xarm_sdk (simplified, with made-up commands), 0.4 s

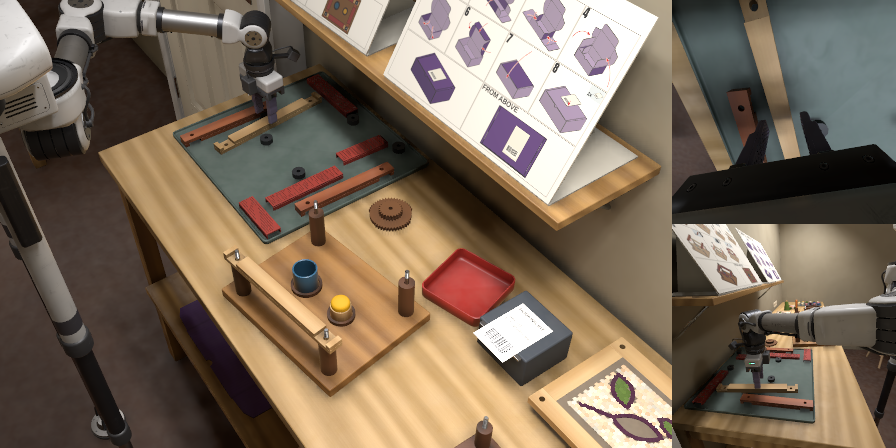R 726 141 850, 0 0 -100, 11 -99 0, 44. Base. Camera 49 -1279 2018, 37 61 -70, 83 -55 -4
arm.set_servo_cartesian([726.1, 141.2, 849.8, -179.8, -0.1, 6.4])
arm.set_gripper_position(342)
base.move(0.0, 0.0, 0.0)

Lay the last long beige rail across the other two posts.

arm.set_servo_cartesian([734.8, 144.6, 849.6, -179.7, -0.4, 6.2])
base.move(-0.2, 0.0, 0.0)
